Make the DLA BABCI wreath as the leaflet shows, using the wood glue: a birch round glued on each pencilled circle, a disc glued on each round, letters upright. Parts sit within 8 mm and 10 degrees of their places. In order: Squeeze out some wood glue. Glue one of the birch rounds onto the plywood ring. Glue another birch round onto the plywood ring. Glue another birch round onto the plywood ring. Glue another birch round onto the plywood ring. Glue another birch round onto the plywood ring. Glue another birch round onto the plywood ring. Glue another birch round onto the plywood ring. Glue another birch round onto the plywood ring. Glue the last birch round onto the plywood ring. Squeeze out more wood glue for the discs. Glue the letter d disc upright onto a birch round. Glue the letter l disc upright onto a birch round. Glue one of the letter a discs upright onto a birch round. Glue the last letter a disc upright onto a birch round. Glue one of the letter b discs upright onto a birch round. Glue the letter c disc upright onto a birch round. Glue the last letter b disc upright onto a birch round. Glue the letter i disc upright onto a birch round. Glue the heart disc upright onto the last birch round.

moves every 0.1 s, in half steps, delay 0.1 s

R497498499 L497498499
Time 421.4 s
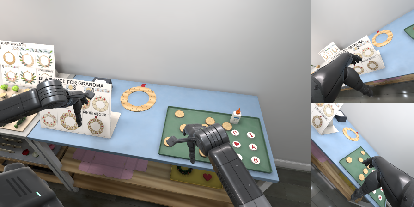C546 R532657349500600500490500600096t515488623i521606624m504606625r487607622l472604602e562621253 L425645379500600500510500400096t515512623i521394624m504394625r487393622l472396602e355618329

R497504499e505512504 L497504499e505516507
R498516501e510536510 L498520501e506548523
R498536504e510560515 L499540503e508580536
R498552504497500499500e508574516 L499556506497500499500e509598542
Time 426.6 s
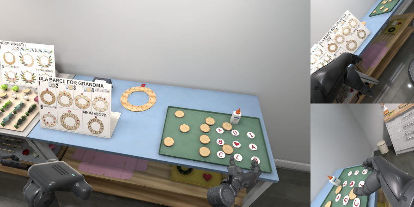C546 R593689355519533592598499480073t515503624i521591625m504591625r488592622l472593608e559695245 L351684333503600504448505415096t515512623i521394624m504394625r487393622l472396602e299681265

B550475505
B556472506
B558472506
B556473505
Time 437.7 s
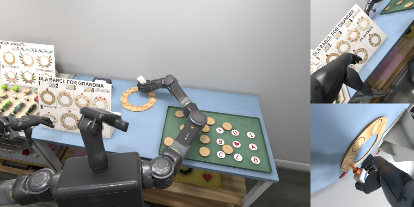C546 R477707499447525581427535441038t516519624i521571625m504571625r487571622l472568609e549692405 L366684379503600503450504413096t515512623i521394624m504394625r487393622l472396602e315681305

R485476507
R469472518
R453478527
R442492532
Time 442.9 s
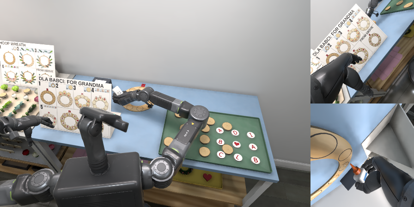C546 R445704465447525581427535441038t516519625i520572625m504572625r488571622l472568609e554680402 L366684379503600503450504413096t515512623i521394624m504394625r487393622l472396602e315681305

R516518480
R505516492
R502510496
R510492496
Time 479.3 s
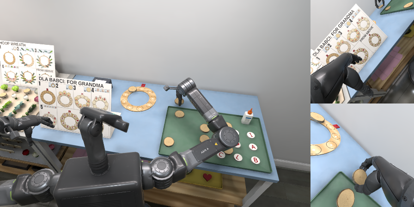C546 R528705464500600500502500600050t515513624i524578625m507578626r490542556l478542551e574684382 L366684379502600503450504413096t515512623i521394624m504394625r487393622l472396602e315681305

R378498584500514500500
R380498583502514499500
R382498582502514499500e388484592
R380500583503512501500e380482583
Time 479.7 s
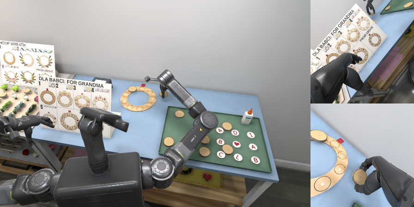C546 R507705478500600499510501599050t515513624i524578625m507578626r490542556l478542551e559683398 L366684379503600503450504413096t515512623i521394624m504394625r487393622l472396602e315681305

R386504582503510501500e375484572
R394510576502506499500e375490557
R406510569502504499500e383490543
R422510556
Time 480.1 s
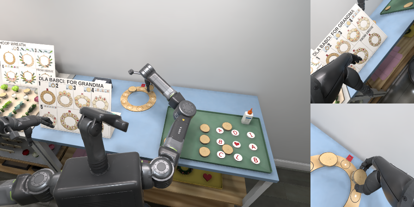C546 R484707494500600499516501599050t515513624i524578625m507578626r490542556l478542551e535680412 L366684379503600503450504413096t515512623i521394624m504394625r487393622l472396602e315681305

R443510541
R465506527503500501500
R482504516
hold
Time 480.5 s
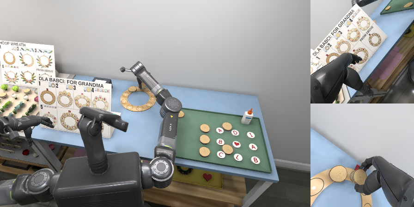C546 R473709501500600499517500599050t515513624i524578625m507578626r490542556l478542551e518679416 L366684379503600503450504413096t515512623i521394624m504394625r487393622l472396602e315681305

hold
hold
hold
hold
hold
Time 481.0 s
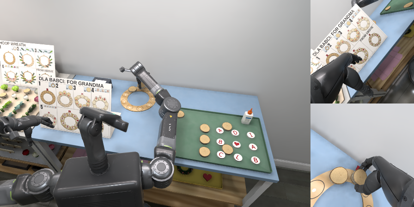C546 R473709502500600500517500599050t515513624i524578625m507578626r490542556l478542551e517679417 L366684379503600503450504413096t515512623i521394624m504394625r487393622l472396602e315681305

R504496500
hold
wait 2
R500508500
R500520500
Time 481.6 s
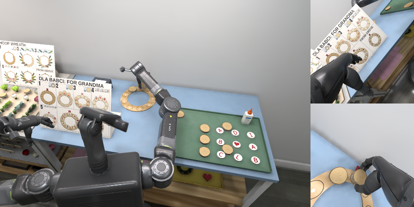C546 R473709502500600500517500599050t515513624i524578625m507578626r490542556l478542551e517679417 L366684379503600503450504413096t515512623i521394624m504394625r487393622l472396602e315681305

R500528500
R502526499
R502520499
R502516499t501509500i499496500m500495499r500501500
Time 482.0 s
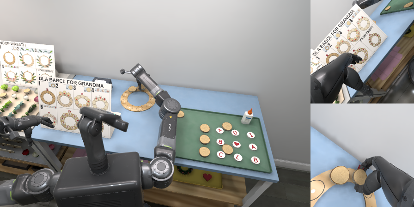C546 R473713503500600500517500599050t515513624i524578625m507578626r490542556l478542551e517681417 L366684379503600503450504413096t515512623i521394624m504394625r487393622l472396602e315681305

Rt500503500i500499500m500498500
Rt500499500i500501500m500501500r500499500
Rt500499500i500501500m500502500r500499500
Rt500499500i500502500m500502500
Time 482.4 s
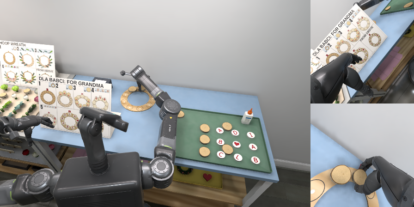C546 R472716503500600500517500599053t515511624i524579625m507579626r490542556l478542551e517683417 L366684379503600503450504413096t515512623i521394624m504394625r487393622l472396602e315681305

Rt500498500i500503500m500502500
Rt500498500m500502500
Ri500502500m500503500r500500501l500500501
Rt500501500r500500503l500498504
Rr500499503l500499503
Rr500499506l500499504
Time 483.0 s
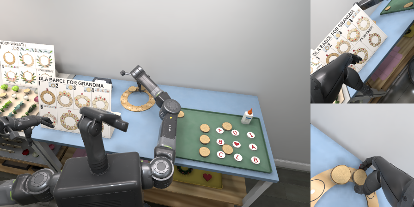C546 R473716503500600500517500599059t515509625i524582625m507583626r490542558l478541553e517683417 L366684379503600503450504413096t515512623i521394624m504394625r487393622l472396602e315681305

Rr500499505l500500503
Rr500499504l501498504
Rr500500502
R502490499r500500502l501499503
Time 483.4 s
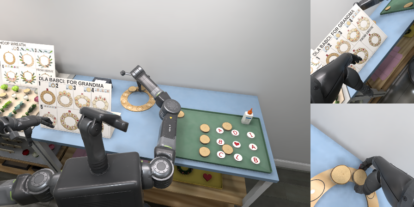C546 R473716503500600500517500599058t515510625i524582625m507583626r490540564l478539558e517683417 L366684379503600503450504413096t515512623i521394624m504394625r487393622l472396602e315681305

R502476499r500500502
R509456492t500497500i500504500m500503500
R520440480500504500500
R544444458500508500500e554476487
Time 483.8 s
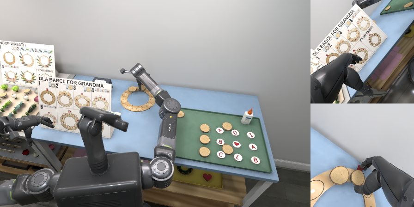C546 R473711502500600500517500599061t515509625i524584626m507585626r490540566l479539560e517681417 L366684379503600503450504413096t515512623i521394624m504394625r487393622l472396602e315681305

R575462431500514500500
R600486411500518500500
R609498400498522501500
R612500396498522501500
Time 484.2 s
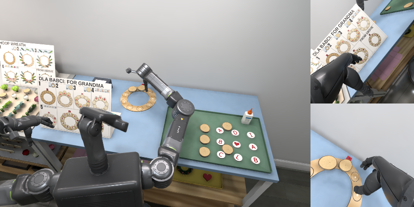C546 R488704489500600501526499596064t515507625i524586625m507586626r490540566l479539560e533679413 L366684379503600503450504413096t515512623i521394624m504394625r487393622l472396602e315681305

R612500396498522501500e614510433
R612500396498520501500e605504427
R612500396497522499500
R611500394497522499500
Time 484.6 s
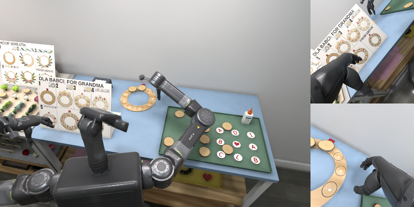C546 R509704470500600501540499592064t515507625i524586625m507586626r490540566l479539560e556681401 L366684379503600503450504413096t515512623i521394624m504394625r487393622l472396602e315681305

R612500396497522499500
R610500397498520501500
R612498396498522501500
R610500397497520499500
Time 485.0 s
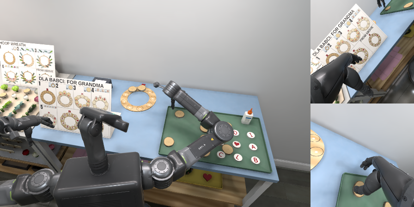C546 R534704448500600501554499584064t515507625i524586625m507586626r490540566l479539560e577683377 L366684379503600503450504413096t515512623i521394624m504394625r487393622l472396602e315681305

R610502397497518499500
R607506399497514499500
R600510404498510501500
R587512417498506501500e524500369
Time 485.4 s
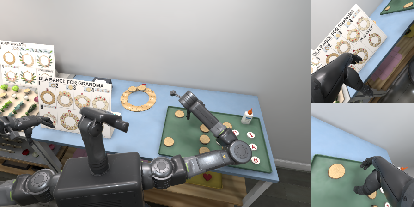C546 R555706429500600500562500578064t515507625i524586625m507586626r490540566l479539560e587683351 L366684379503600503450504413096t515512623i521394624m504394625r487393622l472396602e315681305

R572512431
R553510450
R537508465
R522504479
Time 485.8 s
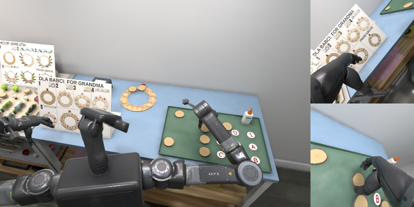C546 R566708419500600500563500577064t515507625i524586625m507586626r490540566l479539560e588683335 L366684379503600503450504413096t515512623i521394624m504394625r487393622l472396602e315681305

hold
hold
R500498500
hold
R499500498
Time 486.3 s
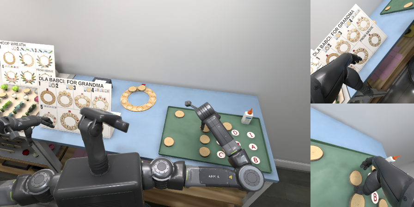C546 R568708417500600500563500577064t515507625i524586625m507586626r490540566l479539560e588683331 L366684379503600503450504413096t515512623i521394624m504394625r487393622l472396602e315681305

R500512500
R500524500
R502530499
R501528497
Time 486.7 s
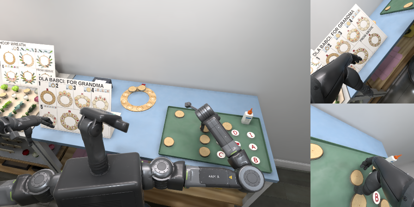C546 R568712417500600500563501577064t515507625i524586625m507586626r490540566l479539560e588683330 L366684379503600503450504413096t515512623i521394624m504394625r487393622l472396602e315681305

R499522498
R500516500t500503500i500497500m500497500
Rt500505500i500495500m500495500
R500502500m500495500
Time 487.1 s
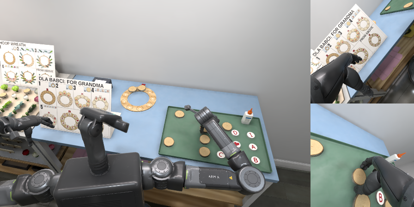C546 R568716417500600500563500577061t515509625i524584625m507584626r490540566l479539560e588682328 L366684379503600503450504413096t515512623i521394624m504394625r487393622l472396602e315681305

Rt500504500i500495500m500495500
Rt500504500i500495500m500494500
Rt500504500i500495500m500494500
Rt499500500i500499500m500499500
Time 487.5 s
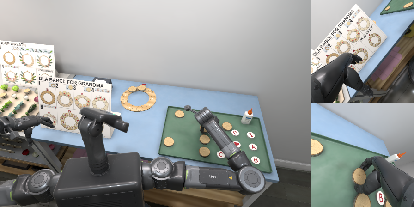C546 R568716417500600500563500577052t515512625i524579626m507578626r490540566l479539560e588682328 L366684379503600503450504413096t515512623i521394624m504394625r487393622l472396602e315681305

Rt500505500i499498500m500498499r500500499l500500499
Rt501510499i499497500m500496499r500500497l500500497
Rt501513498i499495499m499495498l501500497
Rr500500497
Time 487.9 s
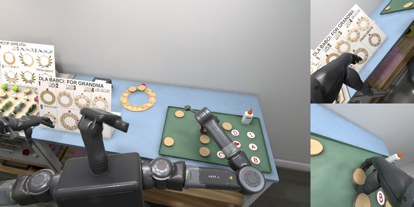C546 R568716417500600500563500577051t515513625i524579626m507578626r490540564l479539558e588682328 L366684379503600503450504413096t515512623i521394624m504394625r487393622l472396602e315681305

Rt501512499i500493499m500493499r500500497l501501497
Rr500500497
Rt500512499r500500497l500500498
Rr500500497l500500498
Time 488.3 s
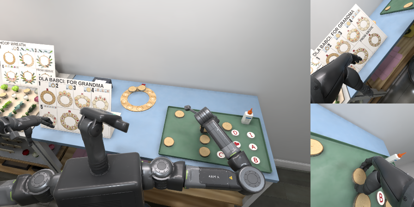C546 R568716417500600500563500577050t515513624i524578625m507577626r490540560l479540555e588682328 L366684379503600503450504413096t515512623i521394624m504394625r487393622l472396602e315681305

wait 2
Rr499501498l500501498
R498498501
hold
Rt501513499r500502499l500501499
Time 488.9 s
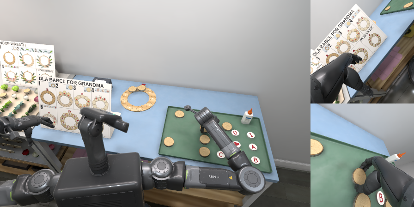C546 R568716417500600500563500577050t515513624i524578625m507577626r490541557l479541552e588682328 L366684379503600503450504413096t515512623i521394624m504394625r487393622l472396602e315681305

hold
hold
R499484498
R497468502
R486448511502498499500
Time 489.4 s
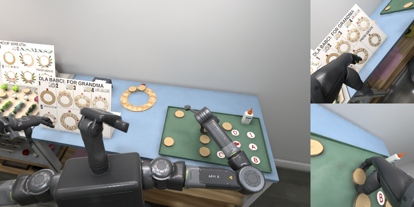C546 R568715417500600500563500577050t515513624i524578625m507577626r490542556l478542551e588682329 L366684379503600503450504413096t515512623i521394624m504394625r487393622l472396602e315681305

R472440527500492500500
R444454554500482500500
R418476580500474500500
R401494598499468498500
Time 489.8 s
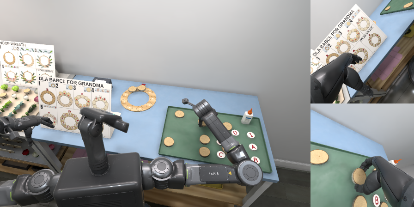C546 R563706422500600500559500580050t515513624i524578625m507577626r490542556l478542551e588682338 L366684379503600504450504413096t515512623i521394624m504394625r487393622l472396602e315681305

R397498603500468500500
R394498602500468500500e466500626
R393498601503466501500
R394496602502466499500
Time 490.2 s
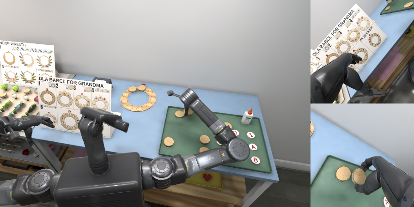C546 R543705441500600499541501591050t515513624i524578625m507577626r490542556l478542551e583683364 L366684379502600503450504413096t515512623i521394624m504394625r487393622l472396602e315681305

R398498600502466499500
R396498601500468500500
R397498598501468502500
R396500601503470501500
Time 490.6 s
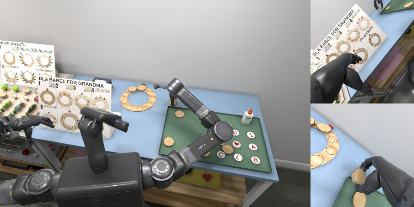C546 R522705461501600499519501598050t515513624i524578625m507577626r490542556l478542551e571683385 L366684379503600503450504413096t515512623i521394624m504394625r487393622l472396602e315681305

R398504600503474501500e413496583
R403508594503482501500e409494574
R412510586503488501500e409494565
R426512573
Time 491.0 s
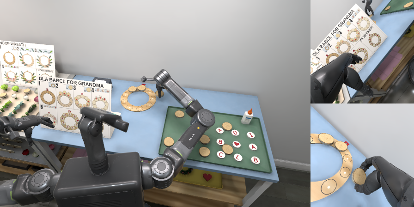C546 R499706482500600499501501600050t515513624i524578625m507577626r490542556l478542551e549682405 L366684379503600503450504413096t515512623i521394624m504394625r487393622l472396602e315681305

R441512561
R460508542
R477504527
R491502513
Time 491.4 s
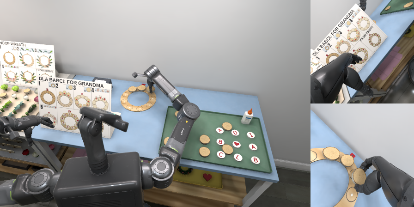C546 R488708493500600499499501600050t515513624i524578625m507577626r490542556l478542551e539682411 L366685379503600503450504413096t515512623i521394624m504394625r487393622l472396602e315681305

hold
hold
hold
hold
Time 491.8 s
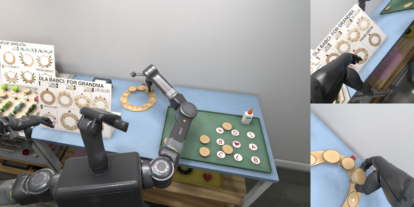C546 R487709494500600500499500600050t515513624i524578625m507577626r490542556l478542551e537682412 L366684379503600503450504413096t515512623i521394624m504394625r487393622l472396602e315681305

hold
R503496498
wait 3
R503508498
R503518498
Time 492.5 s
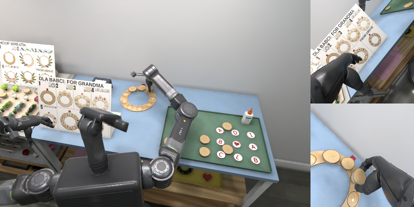C546 R487709494500600500499500600050t515513624i524578625m507577626r490542556l478542551e537682411 L366684379503600503450504413096t515512623i521394624m504394625r487393622l472396602e315681305

R503528498
R503526498t502513498r500501500
R503522498
R502514499t501510499i499495500m500495499
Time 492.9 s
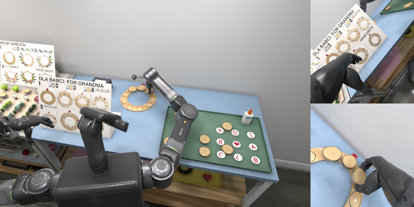C546 R488714494500600500499500600050t516513624i524578625m507577626r490543556l478542551e538684411 L366684379503600503450504413096t515512623i521394624m504394625r487393622l472396602e315681305

R501508497t500503500i500498500m500498500
Rt499499500i500501500m500501500r500499500
Rt499499500m500501500
Rt499498500i500502500m500502500
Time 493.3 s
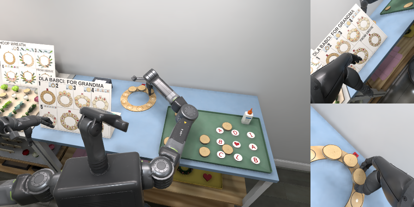C546 R487716494500600500499500600053t515511624i524580625m507579626r490542556l478542551e538686411 L366684379503600503450504413096t515512623i521394624m504394625r487393622l472396602e315681305

R502498499t500498500i500502500m500503500
Rt500497500i500503500
Rt500499500m500504500r500499502l500499502
Rt500501500m500502500r500499504l500499503
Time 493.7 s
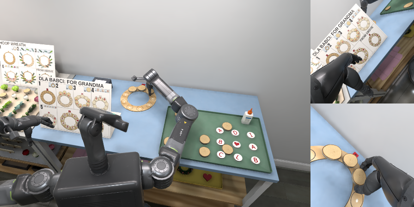C546 R488716494500600500499500600058t515509624i524582625m507581626r490542556l478542551e538686411 L366684379503600503450504413096t515512623i521394624m504394625r487393622l472396602e315681305

Rl501498506
Rr500499506l500499504
hold
Rr500499504l500500502
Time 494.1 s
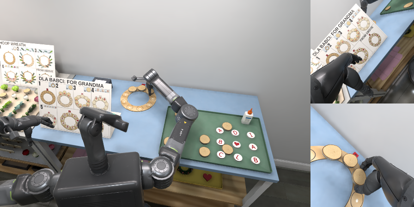C546 R487716494500600500499500600058t515510624i524583625m507583626r490540562l478540556e538686411 L366684379503600503450504413096t515512623i521394624m504394625r487393622l472396602e315681305

hold
R502488499r500500502l501500502
R502474499
R509454492t500497500i499504500m500504499l500500501
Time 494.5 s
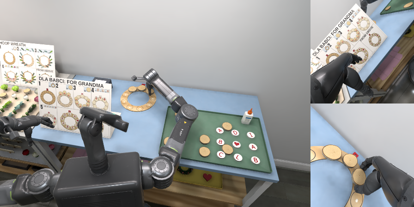C546 R488714494500600500499500600058t515510624i524583625m507583626r490540566l479539559e538685411 L366684379503600503450504413096t515512623i521394624m504394625r487393622l472396602e315681305

R526438481500502500500e518470491
R558442461e551474475
R591464438500504500500e584492454
R616488422500506500500l501500501e606508433
